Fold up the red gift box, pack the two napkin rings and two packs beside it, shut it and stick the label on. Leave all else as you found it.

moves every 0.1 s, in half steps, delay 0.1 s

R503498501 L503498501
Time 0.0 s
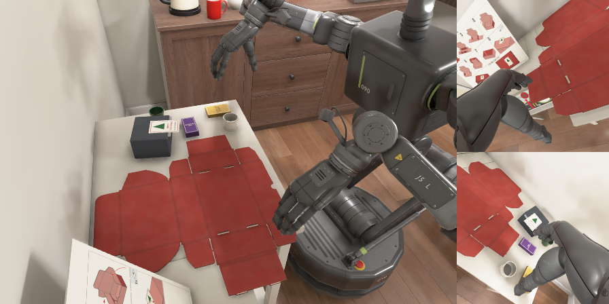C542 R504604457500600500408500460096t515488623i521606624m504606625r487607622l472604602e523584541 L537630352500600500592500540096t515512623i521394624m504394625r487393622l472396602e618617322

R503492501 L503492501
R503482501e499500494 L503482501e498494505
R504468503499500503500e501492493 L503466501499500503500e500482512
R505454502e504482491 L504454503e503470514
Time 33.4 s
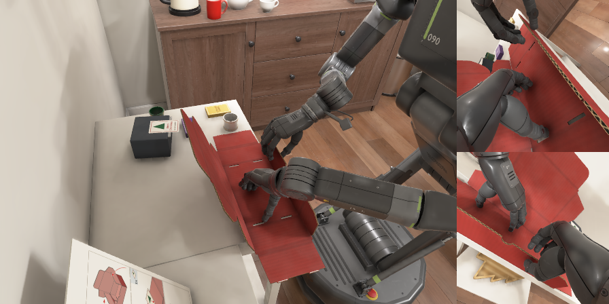C542 R534645412474596492408473471021t515533623i521567625m504569625r488566622l472568609e591624495 L518656379474596494525501403087t513504624i519400625m504402625r488401621l473404606e604600328

Rt499493502i500500501m500499501
hold
R499500498t499492501
Rt500497500
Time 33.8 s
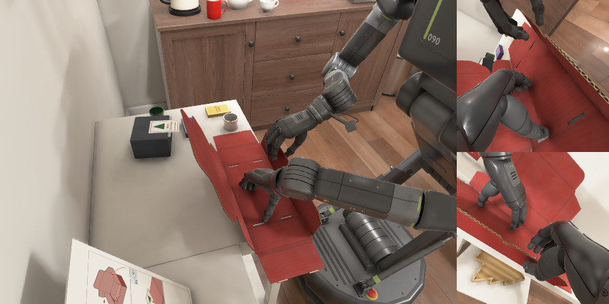C542 R535645412472596491409470471025t515528625i521567626m504568625r488568622l472570609e594625497 L518656379474596495525501403087t513504624i519400625m504402625r488401621l473404606e604600328

hold
R499496503t500498500i500502500m500501500r500501500l500502500 L505518497
R509478516497496502500 L504508500498498497500
R513456532492494502500t500498500m500502500r500502500l500502500 L507496505499496494500
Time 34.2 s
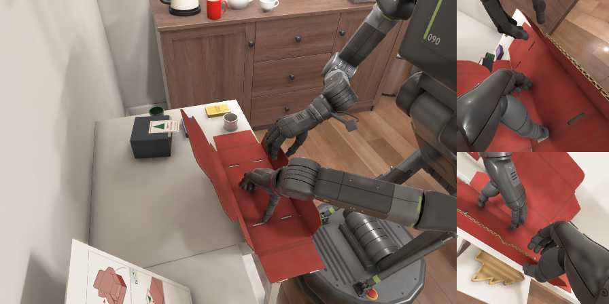C542 R535644412472596491409470471028t515525624i521568626m504568626r488569622l472571609e594625497 L518656379474596494525501403087t513504624i519400625m504402625r488401621l473404606e604600328

R500450550487492493500t500498500i500502500m500503500r500503500l500502500 L515490523501494486500
R480456562483492482500 L526488547504494479500i502501500
R465464568482490476500t500497500i500503500m500503500r500503500l500503500 L535490567508492470500t500501500
R464466563483490478500e468446582 L540496572509492467500
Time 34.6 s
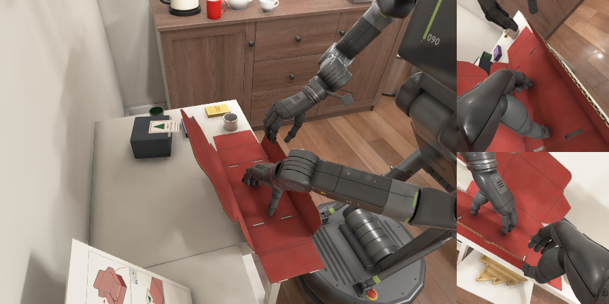C542 R534635423481596480408475468034t514523624i521571626m504571626r488572622l472574609e592619512 L523655387488599497530500404087t515504624i521402625m504402625r488401621l473404606e602600330

R477474540488494486500 L547500559507494476500e493504513
R489488518493498492500t501498500i500501500m500501500r500501500l500502500 L552502540504498486500
R482500508495498496500 L556502522503498494500
R465506515496498497500t500498500i500502500m500502500r500502500 L551500513
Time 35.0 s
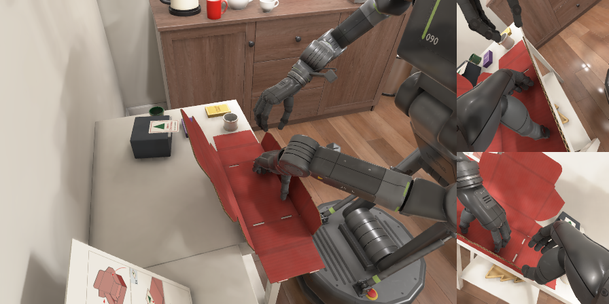C542 R530632429489596473408480467037t515521624i521573626m504573626r488574622l472576609e589613519 L532655396500600500532500405088t515505624i521402625m504402625r488401621l473404606e601601332

R454508521494498497500 L546500513500498500500
R452508525494498497500t500498500i500502500m500502500r500502500l501502500 L545500514500498500500
R450506526493498495500 L544500512
R453506526493498495500t500498500i500502500m500502500r500502500l500502500 L540500510
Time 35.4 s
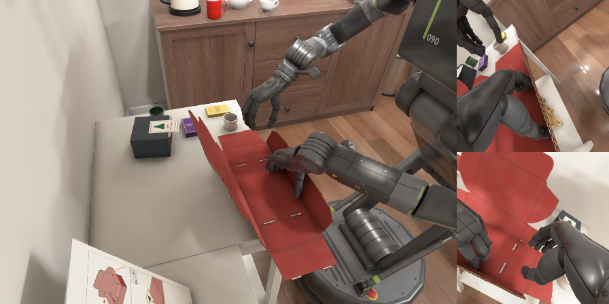C542 R520634433492595469408481466042t515519624i521575626m504575626r488576622l473578609e586609524 L542655399500600500534500406088t515505624i521402625m504402625r488401621l473404606e608603328

R452506525493498495500 L532498508
R454508524494498497500t500498500r500502500l500502500 L524498505
R451508523494498497500t500498500i500501499m500501499 L515498503
R455506523494498497500 L502500499
